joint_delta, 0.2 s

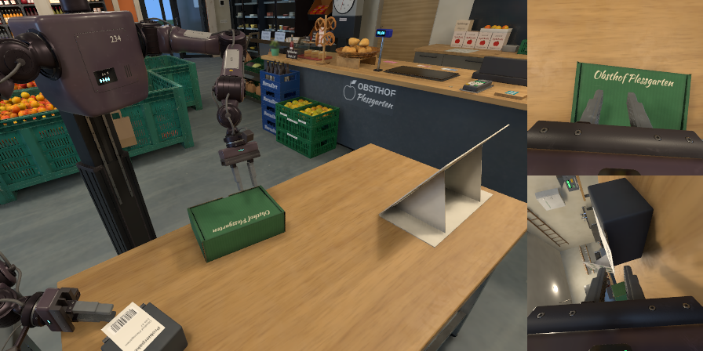R joints 1 63 -58 65 39 41 -10, 463 -423 858, 83 51 -22, -26 2 -96, 25. L joints 84 25 -103 88 -52 -16 -65, 567 20 959, 34 -22 -91, -56 -83 0, 36. Torso joints 835. Base. Camera 964 -571 1427, -42 74 -53, 88 47 -5

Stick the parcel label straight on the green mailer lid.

R520490497496482491489500 L500500500500499500501500
